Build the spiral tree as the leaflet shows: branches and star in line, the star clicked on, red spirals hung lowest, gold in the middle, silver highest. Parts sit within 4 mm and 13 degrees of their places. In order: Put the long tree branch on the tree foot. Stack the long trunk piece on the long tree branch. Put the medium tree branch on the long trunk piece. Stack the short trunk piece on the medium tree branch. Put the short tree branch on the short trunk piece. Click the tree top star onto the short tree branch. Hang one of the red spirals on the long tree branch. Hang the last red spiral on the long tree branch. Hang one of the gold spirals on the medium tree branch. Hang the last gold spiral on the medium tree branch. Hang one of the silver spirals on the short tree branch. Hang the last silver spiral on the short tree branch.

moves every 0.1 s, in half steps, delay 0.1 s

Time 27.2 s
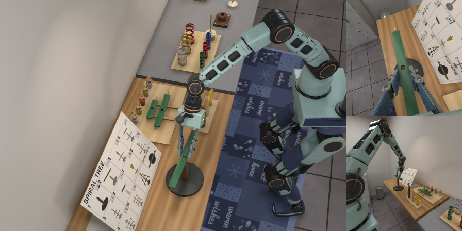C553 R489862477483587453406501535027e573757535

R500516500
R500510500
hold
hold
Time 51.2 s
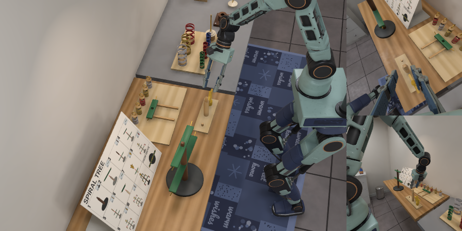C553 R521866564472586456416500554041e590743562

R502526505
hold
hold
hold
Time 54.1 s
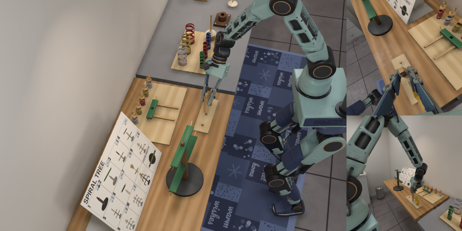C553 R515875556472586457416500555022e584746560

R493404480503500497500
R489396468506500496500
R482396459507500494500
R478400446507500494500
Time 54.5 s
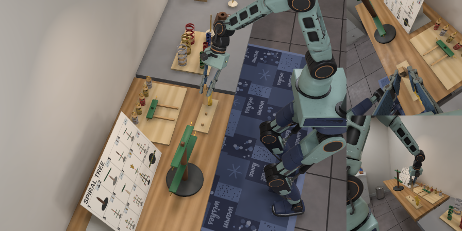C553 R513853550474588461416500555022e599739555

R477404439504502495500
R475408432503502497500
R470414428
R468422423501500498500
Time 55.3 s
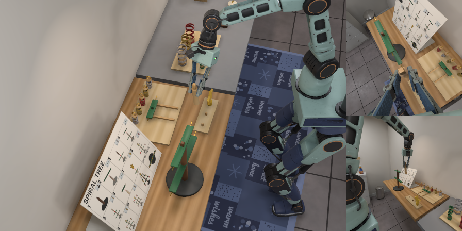C553 R500817517476591465417500556022e603738548

R463446404495500502500
R459454402494500504500
R460460400493502506500
R460468394491502507500
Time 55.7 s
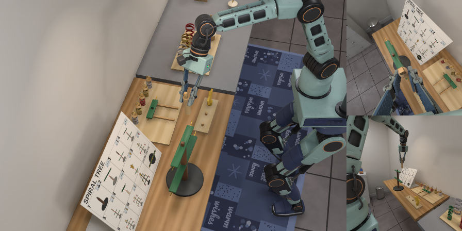C553 R491806496475589462418501557022e595742540

R459482396491500507500
R462506406491500505500e463530453
R466528416e470530452
R478542446497500503500e483520467
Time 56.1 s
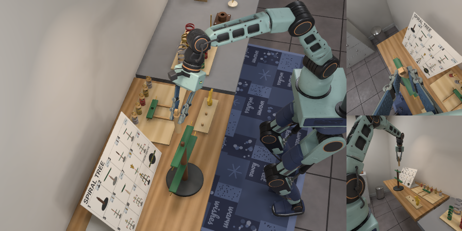C553 R483807474472586458418501557022e586749530

R489540479e496508488
R497524497
hold
hold
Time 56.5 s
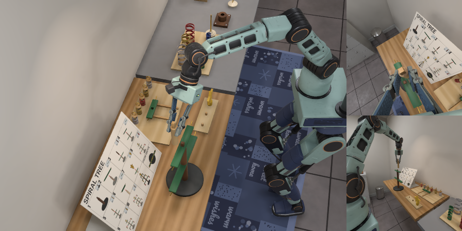C553 R481812471471586457418500557022e585750528

hold
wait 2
R517502507499500502500
R534506513
R534510513
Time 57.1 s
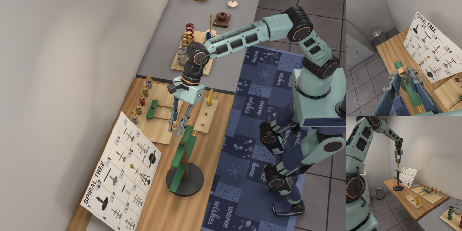C553 R485813473470585457418500557022e589747530

R522518509
R509524504
R504520501
R500512500
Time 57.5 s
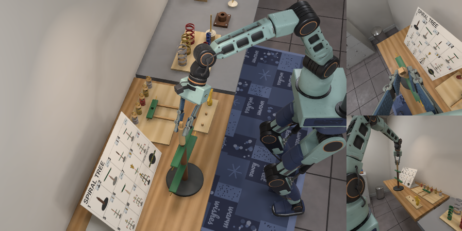C553 R488817474470585457418500557022e592746531

R500506500500502500500
R500500500
R500498500500500500500
hold
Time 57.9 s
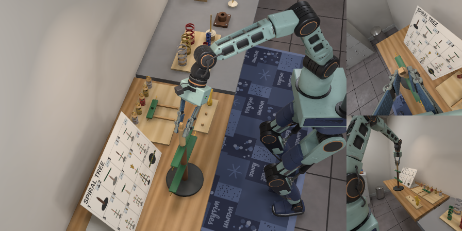C553 R488817474470585457418500557022e592746531

R500502500
R500512500
R500520500
R498514499
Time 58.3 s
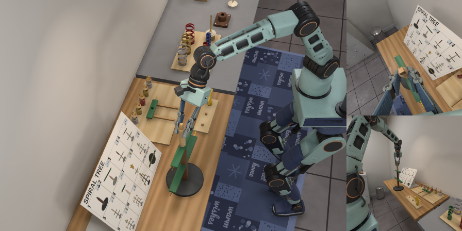C553 R488820474470585457418500557022e591746531

R500504500
hold
hold
R500504500500500500513
hold
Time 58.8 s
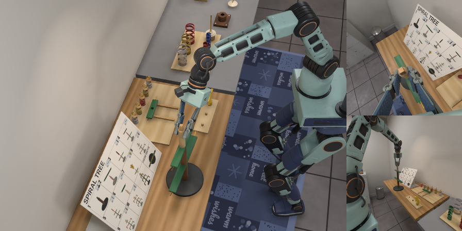C553 R488820474470585457418500557022e591746531

hold
hold
hold
hold
R502490505
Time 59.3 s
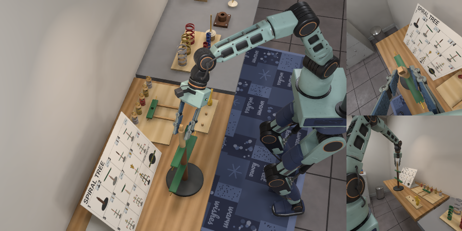C553 R488821474470585457418500557035e591746531

R508476512
R513464520
R516456526
R508464544
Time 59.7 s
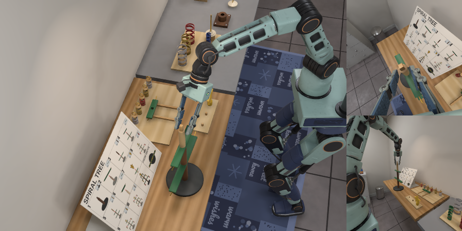C553 R490814478470585457418500557035e595744534

R494482571500498500500
R479508591501494498500
R468530599501492498500
R463546599503490499500
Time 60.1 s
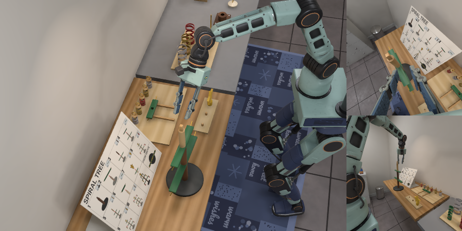C553 R487814496472585456416500554035e593743540

R462554597503490499500
R459558593503490499500
R458562591503490499500
R459564587503490499500
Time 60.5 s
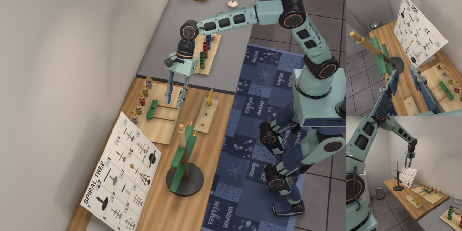C553 R478827517476586455412500547035e581749544

R459568587502492501500
R458570585502492501500
R459572583503490499500
R460572579503490499500
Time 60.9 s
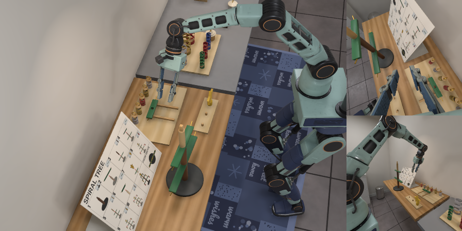C553 R469842535481587455408501540035e567759551

R460578581502490501500
R460580579502490501500
R463580573502492501500
R462586569502492501500
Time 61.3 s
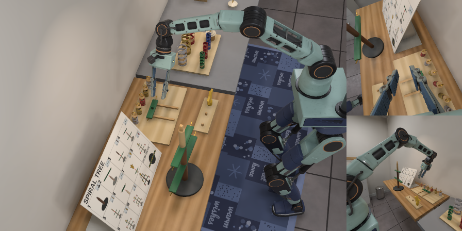C553 R461859552485588455406501533035e553775561

R463590567502492501500
R468592560502492501500
R474590550501494503500
R482580536501496503500
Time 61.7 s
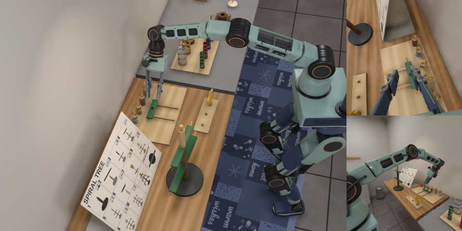C553 R454879565488588455404501527035e544798570

R488562519
R495536507
R497514501
hold
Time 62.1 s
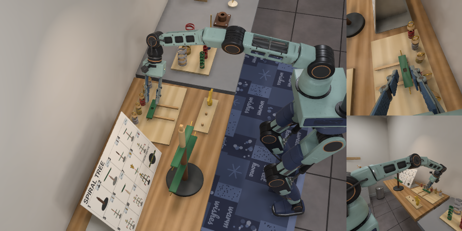C553 R453888568488588455403500526035e542806573

hold
hold
R500512500
R499528502
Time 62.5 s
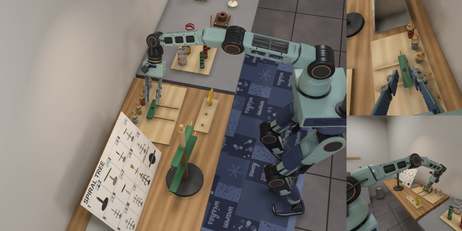C553 R452889568488588455403500526035e542806573

R497540501
R498540499
R500536500
R500528500
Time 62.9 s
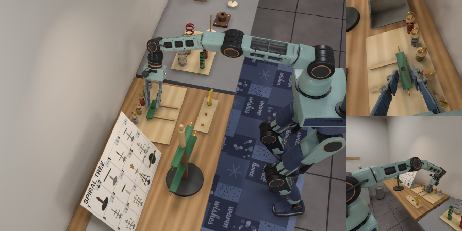C553 R452898568488588455403500526035e541812573

R500516500
hold
hold
hold
R500500500500498500465
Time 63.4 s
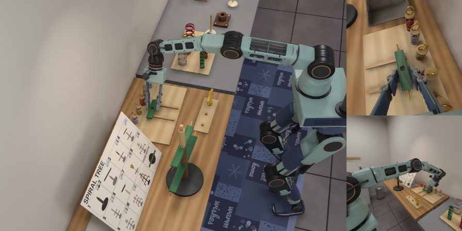C553 R452900568488588455403500526035e541813573

hold
hold
hold
hold
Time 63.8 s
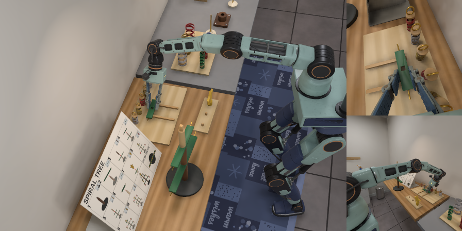C553 R452900568488588455403500525027e541814573

hold
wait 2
R500482500
R500462500
R503440497
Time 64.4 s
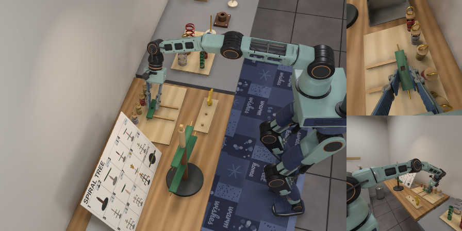C553 R452897568488588455403500525027e541811573

R507426494
R511406487500502500500
R520392482e525408486
R528390472
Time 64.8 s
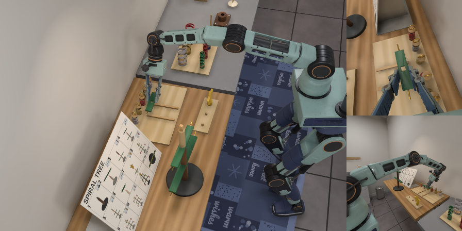C553 R454879566487588455404499527027e545794570

R532394468499502497500
R537398461
R543400457
R545402451501502498500
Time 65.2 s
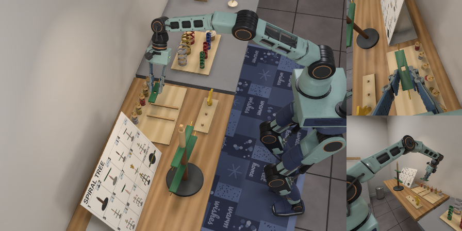C553 R462856558486588455404499528027e555774563

R546408447
R549412442
R549416440501502498500
R552418434
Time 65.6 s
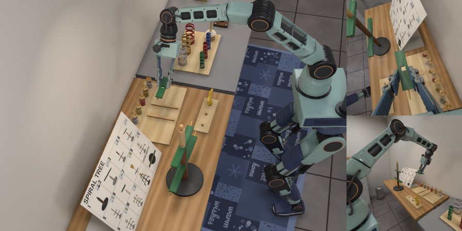C553 R472835546486588455404499530027e568758555

R553422431498502499500
R552428428
R552430424
R549436418501502498500
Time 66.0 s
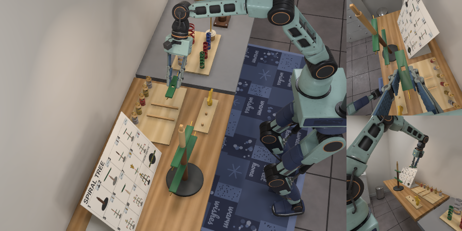C553 R484818531485588455405499531027e583747549

R549440414
R547446409
R542452405498502499500
R536462398
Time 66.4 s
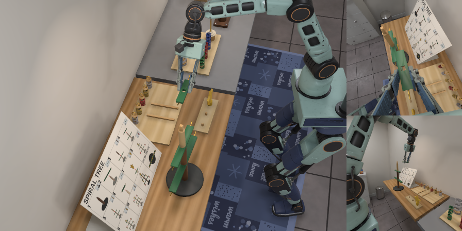C553 R494806511484588456406499533027e594742545

R528470391498502499500
R514486394
R502498402
R493508426
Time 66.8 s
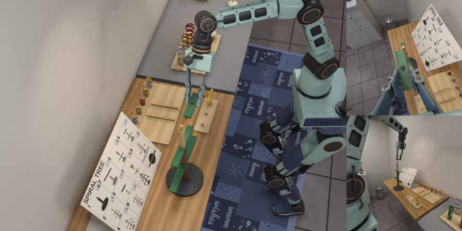C553 R499801488484588456406500534027e595743539

R490510449
R492506476
hold
hold
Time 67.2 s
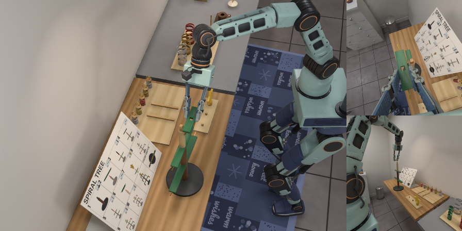C553 R497802479484588456406500534027e592744536

hold
hold
hold
hold
R486502497
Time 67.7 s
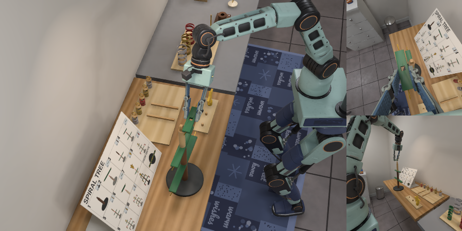C553 R497802479484588456406500534027e593744536

R471504491
R461506489500502500500
R461508489
R474514494
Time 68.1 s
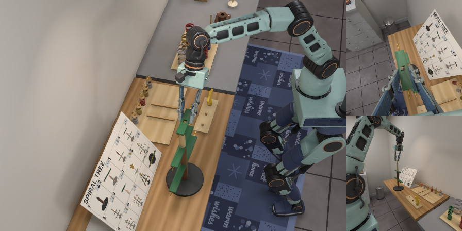C553 R490803477484588456406500535027e585749533

R488518497
R498518499
R500516500
R501510498
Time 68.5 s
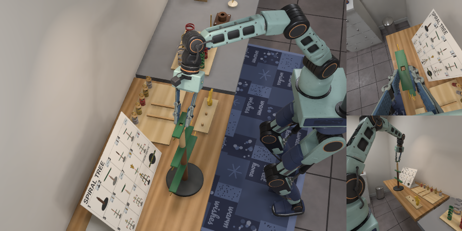C553 R488807477483588456406500535027e584749533

hold
hold
hold
R500510500
R500520500
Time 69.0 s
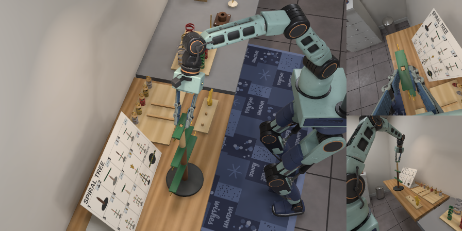C553 R489808476483588456406500535027e584749532

R500526500
R500524500
R498514499
hold
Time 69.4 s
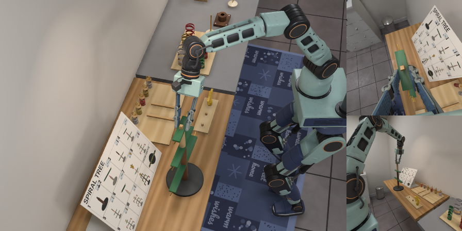C553 R488813476483588455406500535027e584749532

hold
R500504500503500499510
R500504500503500499509
R500504500
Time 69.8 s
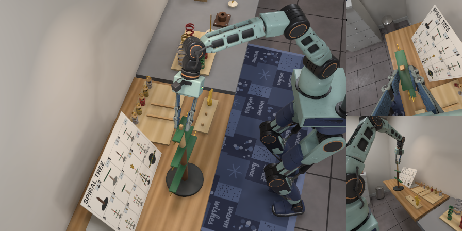C553 R488813476484588456406500535036e584750532

hold
R499496502
R500480500
R500464500
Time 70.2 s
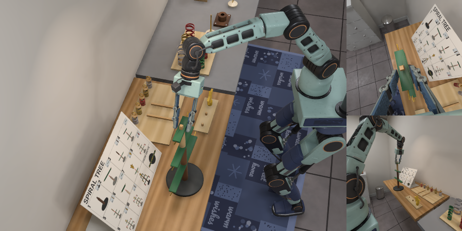C553 R488812476484589456406500535036e584750532

R502448505
R504444517
R515456549
R525480583500498500500
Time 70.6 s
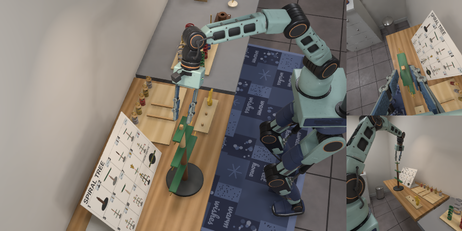C553 R490801481483589457406500535036e586748535

R531510600
R533536601
R533554597503498499500
R531560596
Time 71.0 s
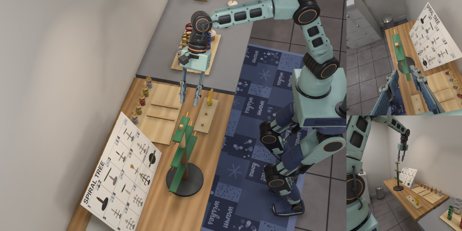C553 R497807503484588456406499534036e596741544

R528562593503498497500
R529566591
R528568586
R528572588504500500500
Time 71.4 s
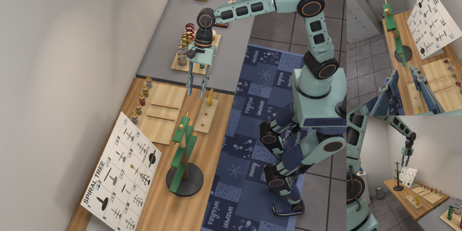C553 R504822523485589457406500533036e600739549

R528572588
R526574586503498497500
R526574581
R528578582
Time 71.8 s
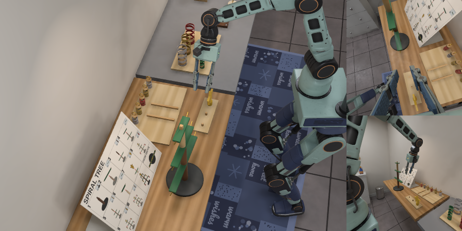C553 R510838542486590458405500532036e598740553

R526576581503500499500
R526580581504498500500
R525582579
R526584577503500499500
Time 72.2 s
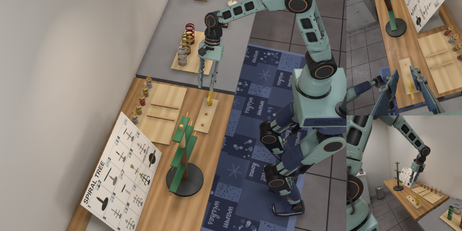C553 R516856559486590459405500531036e591743558

R522580569503500499500
R520576559
R514562542
R508546524
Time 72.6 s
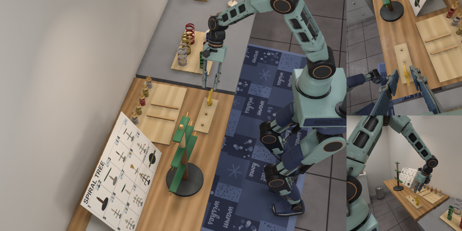C553 R520872572487590459405500531036e581748564

R503526510
hold
R500498500
hold
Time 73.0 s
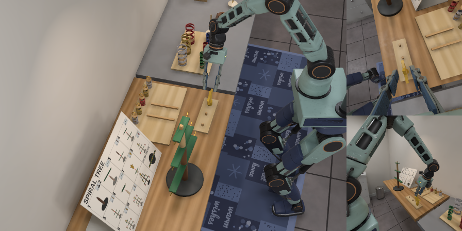C553 R520875574487590459405500531036e579750565

hold
hold
R499520497
R498540493
R497552490
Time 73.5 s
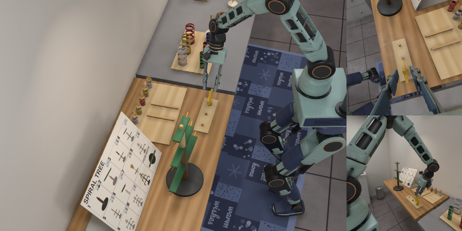C553 R520878573487591460405500531036e577751565

R497552492
R498546493
R500534496
R499518497
